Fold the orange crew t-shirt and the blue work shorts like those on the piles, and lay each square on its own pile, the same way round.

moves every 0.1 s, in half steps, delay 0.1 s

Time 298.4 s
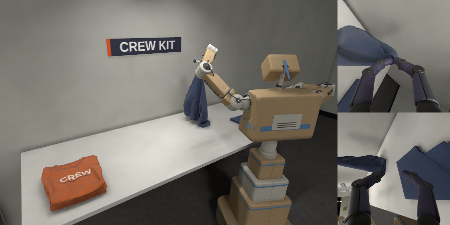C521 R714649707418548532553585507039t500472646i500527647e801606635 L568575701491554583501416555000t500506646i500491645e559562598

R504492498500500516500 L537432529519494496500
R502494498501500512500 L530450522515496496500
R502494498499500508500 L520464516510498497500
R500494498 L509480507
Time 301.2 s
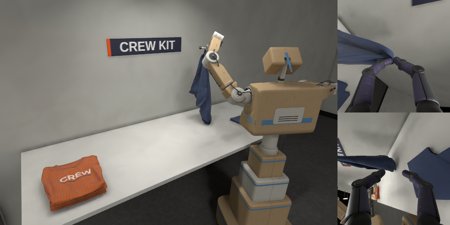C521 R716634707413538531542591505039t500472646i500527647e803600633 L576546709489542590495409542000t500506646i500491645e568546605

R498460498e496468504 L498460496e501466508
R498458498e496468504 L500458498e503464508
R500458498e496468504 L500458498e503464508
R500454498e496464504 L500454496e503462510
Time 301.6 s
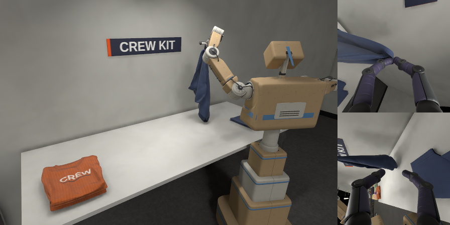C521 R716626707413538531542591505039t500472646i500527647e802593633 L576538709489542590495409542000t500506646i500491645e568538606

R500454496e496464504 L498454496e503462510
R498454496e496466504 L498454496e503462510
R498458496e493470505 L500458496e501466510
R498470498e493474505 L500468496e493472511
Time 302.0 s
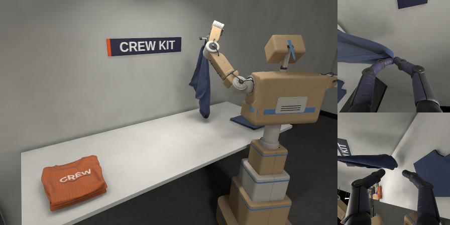C521 R716617707413538531542591505039t500472646i500527647e802586632 L576529709489542590495409542000t500506646i500491645e568530607

R498480498e493486505 Le495486511
L498494496
hold
hold
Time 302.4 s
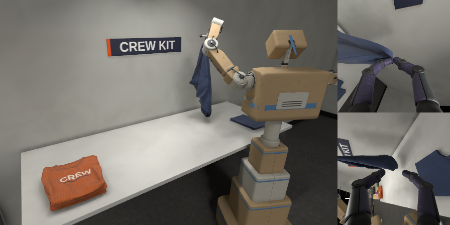C521 R716613707413538531542591505039t500472646i500527647e802582633 L576526709489543590495410542000t500506646i500491645e567527608

hold
hold
B500501500
B497505504
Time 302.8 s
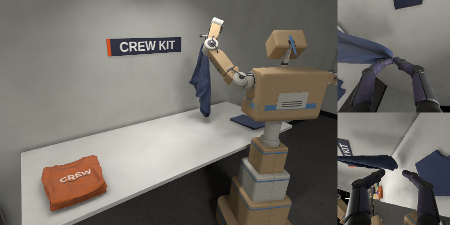C521 R716613707413538531542591505039t500472646i500527647e802582632 L576525709489542590495409542000t500506646i500491645e567527608

B493511510
B487519518
B482526525
B477533531
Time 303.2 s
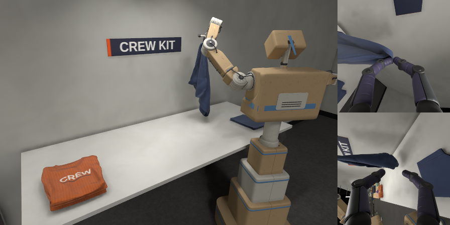C521 R709613706412538529541591506039t500472646i500527647e796582632 L570525704486543589494410542000t500506646i500491645e562527601

B473539537
B470544542
B467548545
B464551548
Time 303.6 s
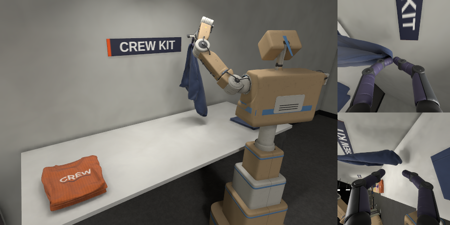C521 R681613695410538520541591511039t500472646i500527647e776582632 L542525679477542588490409541000t500506646i500491645e546527577

B462553550
B463553550
B464552549
B465550548
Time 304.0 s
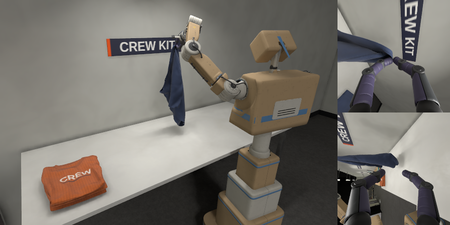C521 R645613676408538507539591516039t500472646i500527647e748582627 L510525641465542584484409539000t500506646i500491645e528527541

B466547545
B470542540
B475537535
B479531529
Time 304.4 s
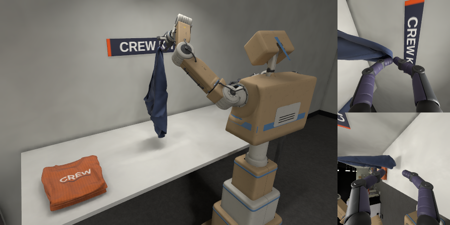C521 R615613655408539495537591521039t500472646i500527647e724582619 L485525603455542579479409537000t500506646i500491645e516527506

B483524522
B489516515
B495509508
hold
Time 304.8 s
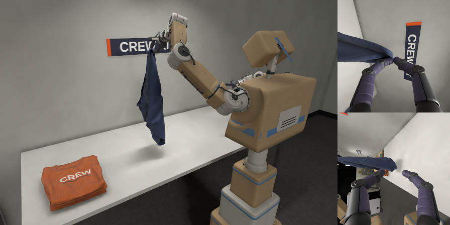C521 R600613642408538489535591524039t500472646i500527647e711582614 L474526581450542575477409535000t500506646i500491645e512527487

hold
hold
hold
hold
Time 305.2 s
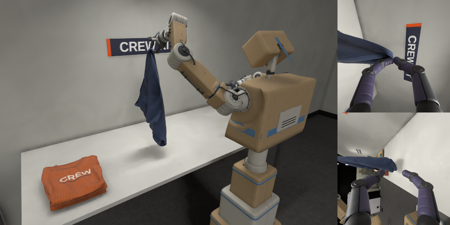C521 R599613642408538489535591524039t500472646i500527647e710582613 L474526581449543575476410536000t500506646i500491645e512527486

hold
hold
hold
hold
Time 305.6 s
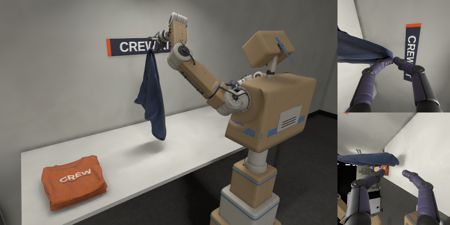C521 R599613642408538489535591524039t500472646i500527647e710582613 L474525580449542575477409535000t500506646i500491645e512527486

hold
hold
hold
hold
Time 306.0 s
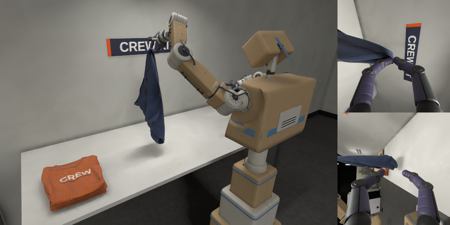C521 R600613642408538489535591524039t500472646i500527647e710582613 L474525581449542575477409535000t500506646i500491645e512527486

hold
hold
hold
hold
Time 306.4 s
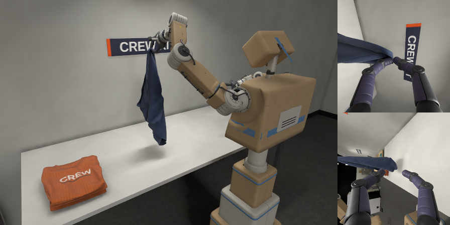C521 R600613642408538489535591524039t500472646i500527647e710582613 L474525581449542575477409535000t500506646i500491645e512527486

hold
hold
hold
hold
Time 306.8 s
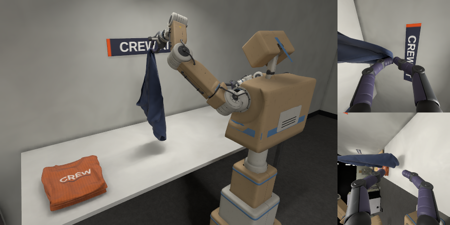C521 R599613642408538489535591524039t500472646i500527647e710582613 L474525581449542575477409535000t500506646i500491645e512527486

hold
hold
hold
hold
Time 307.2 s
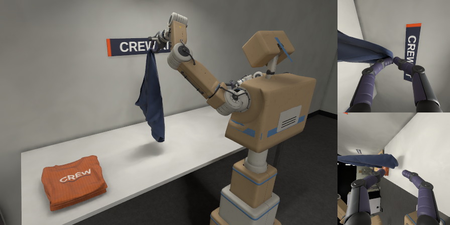C521 R599613642408538489535591524039t500472646i500527647e710582613 L474525581449542575477409535000t500506646i500491645e512527486

hold
hold
hold
hold
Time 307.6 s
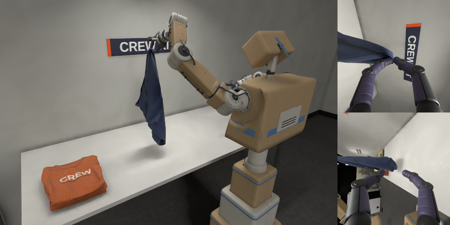C521 R599613642408538489535591524039t500472646i500527647e710582613 L474525581449542575477409535000t500506646i500491645e512527486

hold
hold
hold
hold
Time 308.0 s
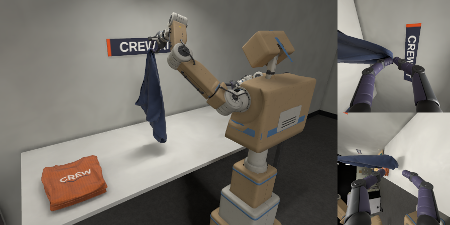C521 R599613642408538489535591524039t500472646i500527647e710582613 L474525581449542575477409535000t500506646i500491645e512527486

hold
hold
hold
hold
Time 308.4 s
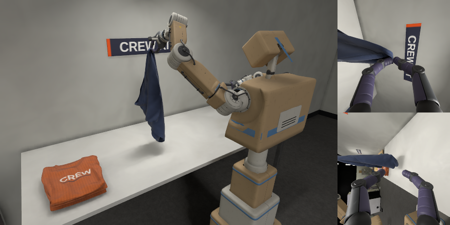C521 R599613642408538489535591524039t500472646i500527647e710582613 L474525581449542575477409535000t500506646i500491645e512527486

hold
hold
hold
hold
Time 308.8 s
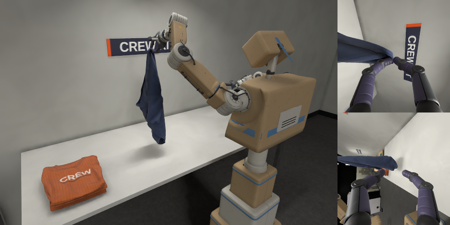C521 R599613642408538489535591524039t500472646i500527647e710582613 L474525581449542575477409535000t500506646i500491645e512527486

hold
hold
hold
hold
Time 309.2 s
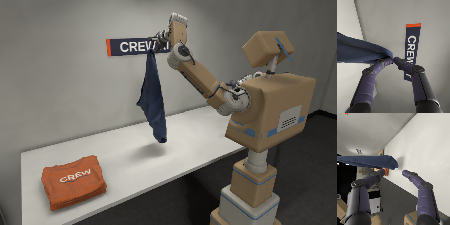C521 R599613642408538489535591524039t500472646i500527647e710582613 L474525581449542575477409535000t500506646i500491645e512527486

hold
hold
hold
hold
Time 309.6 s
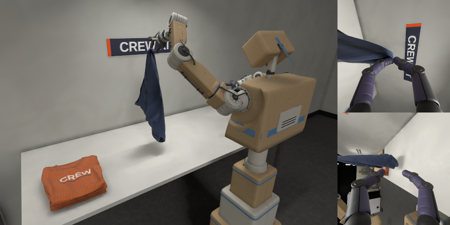C521 R599613642408538489535591524039t500472646i500527647e710582613 L474525581449542575477409535000t500506646i500491645e512527486

hold
hold
hold
hold
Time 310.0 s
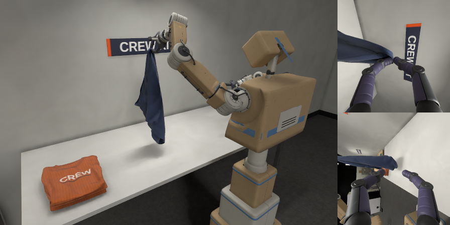C521 R599613642408538489535591524039t500472646i500527647e710582613 L474525581449542575477409535000t500506646i500491645e512527486

hold
hold
hold
hold
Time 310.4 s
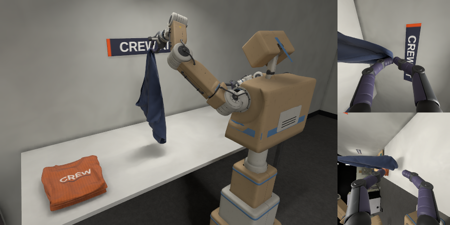C521 R599613642408538489535591524039t500472646i500527647e710582613 L474525581449542575477409535000t500506646i500491645e512527486

hold
hold
hold
hold
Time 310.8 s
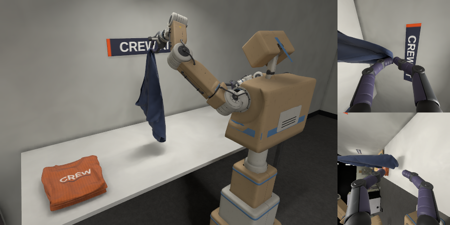C521 R599613642408538489535591524039t500472646i500527647e710582613 L474525581449542575477409535000t500506646i500491645e512527486

hold
hold
hold
hold
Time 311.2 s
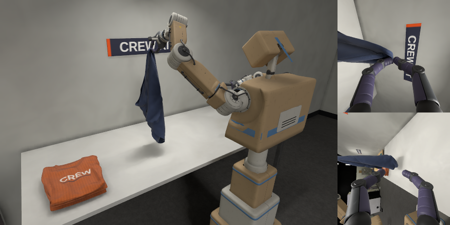C521 R599613642408538489535591524039t500472646i500527647e710582613 L474525581449542575477409535000t500506646i500491645e512527486

hold
hold
hold
hold
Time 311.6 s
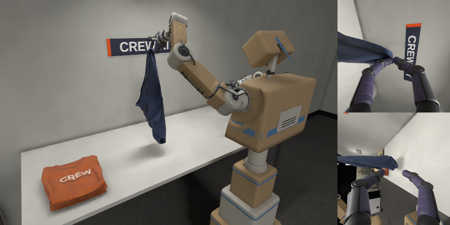C521 R599613642408538489535591524039t500472646i500527647e710582613 L474525581449542575477409535000t500506646i500491645e512527486

hold
hold
hold
hold
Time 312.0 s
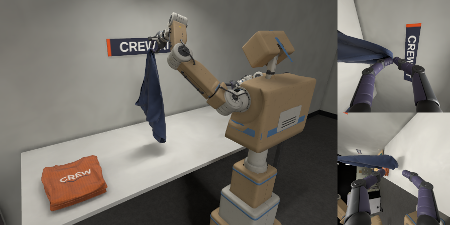C521 R599613642408538489535591524039t500472646i500527647e710582613 L474525581449542575477409535000t500506646i500491645e512527486

hold
hold
hold
hold
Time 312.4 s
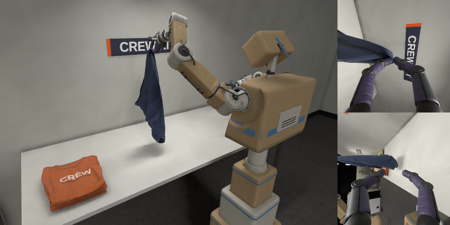C521 R599613642408538489535591524039t500472646i500527647e710582613 L474525581449542575477409535000t500506646i500491645e512527486

hold
hold
hold
hold
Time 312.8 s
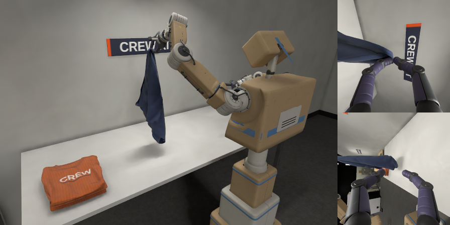C521 R599613642408538489535591524039t500472646i500527647e710582613 L474525581449542575477409535000t500506646i500491645e512527486

hold
hold
hold
hold
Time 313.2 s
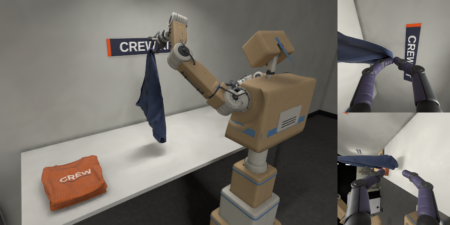C521 R599613642408538489535591524039t500472646i500527647e710582613 L474525581449542575477409535000t500506646i500491645e512527486

hold
hold
hold
R500498496498502500500 L502498496500506504500
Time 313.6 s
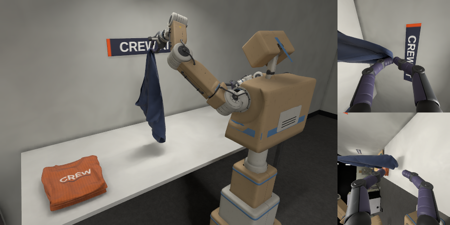C521 R599613642408538489535591524039t500472646i500527647e710582613 L474525581449542575477409535000t500506646i500491645e512527486

R500498496494502499500 L505498495497512510500
R500500496492504499500 L507498493494518515500
R501500494490504499500 L509498493494522519500
R501500494490504499500 L509500495491524521500
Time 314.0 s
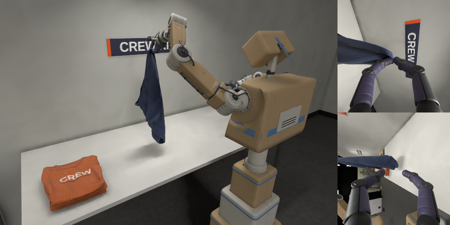C521 R599613642408538489536591520039t500472646i500527647e710583613 L475525580452541578485409539000t500506646i500491645e510528484

R501500494490504499500 L513498495492526519500
R500500496488506499500 L513498495492526519500
R500500496488506499500 L515498496493526521500
R500500496488504499500 L515500496493524521500
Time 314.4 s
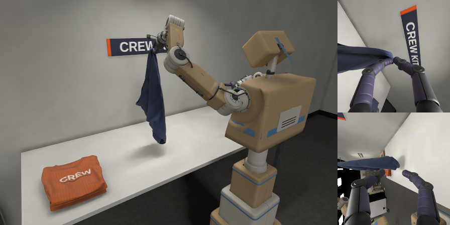C521 R599614641408538489537592512039t500472646i500527647e710583613 L477526580461540583505411545000t500506646i500491645e508530480

R501500494490504499500 L515498496493526521500
R503500494490504499500 L515498496492526519500
R503500494490506499500 L515498496492524519500
R502500496488506499500 L516498498492524519500
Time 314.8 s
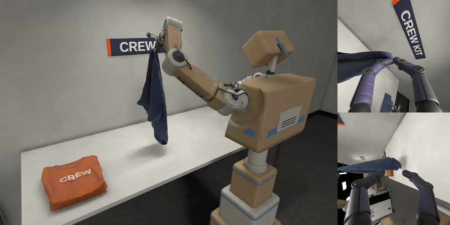C521 R599614641408538489538592503039t500472646i500527647e710584613 L480526580470539587526416547000t500506646i500491645e506532478

R502500496488504499500 L518498498493526521500
R502500496488504499500 L518498498493526521500
R501500494490504499500 L519498496493524521500
R503500494490504499500 L519496496494524519500
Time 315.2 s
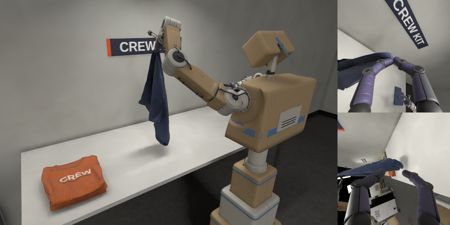C521 R600615640408538489539592494039t500472646i500527647e710584613 L483526581480541589546424545000t500506646i500491645e506532477

R503498494488504499500 L521496496495526522500
R502500496486504500500 L522498499499526522500
R502500496486504500500 L522500499501524522500
R502500496488504499500 L522500499501524522500
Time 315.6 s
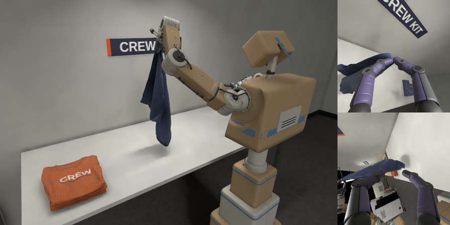C521 R600615640408538488539591485039t500472646i500527647e711585613 L487526581489541591565434538000t500506646i500491645e506532476

R503500494488502499500 L526498499501526522500
R503500494488502501500 L528498499501526522500
R503500494488502501500 L528498501501524522500
R502500496488504499500 L528500501501524522500
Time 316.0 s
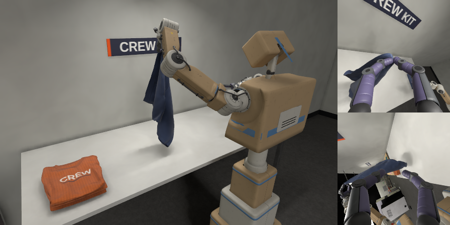C521 R600616639408537486540589476039t500472646i500527647e711586613 L492527581499539592580445525000t500506646i500491645e505533475

R502500496486504498500 L530500502502526520500
R505500495486502500500 L530498502501526522500
R505500495488502501500 L530498502501524522500
R505502495488504499500 L530498500501524522500
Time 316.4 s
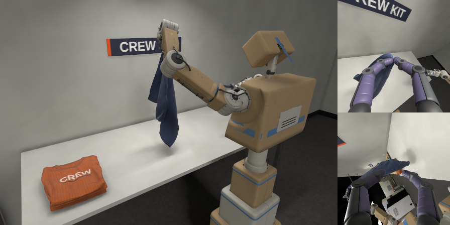C521 R600617639408536485539586467039t500472646i500527647e711586613 L498527582509539591590458509000t500506646i500491645e504533476

R503500494488504499500 L532498500501526522500
R503500494486502500500 L530498500501526522500
R503500494486502500500 L530498502502524520500
R503502494486502498500 L528498501504524521500
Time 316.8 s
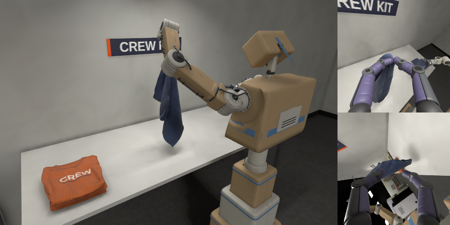C521 R601617638408535484539582458039t500472646i500527647e711587612 L505528583518541589596473493000t500506646i500491645e505532477

R503502494486502498500 L528498499508524521500
R503502492486502498500 L530498500510524521500
R503502492484504498500 L530498498510524519500
R503502492484504498500 L532498500510526519500e502496498
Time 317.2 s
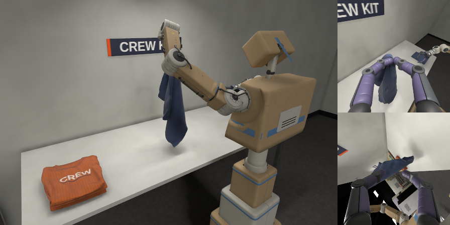C521 R601618637408534481539577450039t500472646i500527647e711588612 L511528584527541587596489476000t500506646i500491645e506532478

R503504492484502498500 L532498500510526521500e504494496
R503504490484502498500 L532498498512526521500e504494498
R501504490484502498500 L532498498512524520500e504496502
R501502490484504498500 L532498500512524520500e508490503
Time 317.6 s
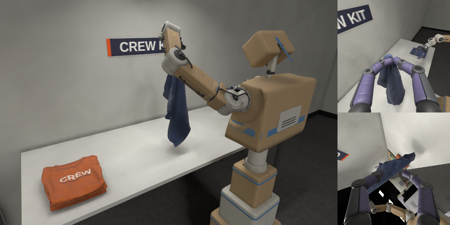C521 R602619636408533479539570440039t500472646i500527647e711589612 L517528584536540584591505459000t500506646i500491645e506531477

R501502490484504500500 L532496500510526519500e512486503
R503504490486502500500 L530498500510526519500e513484506
R501504490484502498500 L528498499512526520500e513484508
R501504490484502498500 L524498499512524520500e511488509
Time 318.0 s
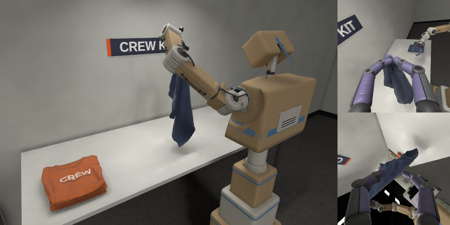C521 R602621635408532478538563432039t500472646i500527647e711590612 L524528585545540580581520444000t500506646i500491645e508528476

R501504488484502498500 L522498499512524520500e512488516
R501504488484502498500 L520498498510524519500e512490521
R499504490484504498500 L518500498510524519500e511492523
R499504490480504498500 L516502498508520515500e508496521
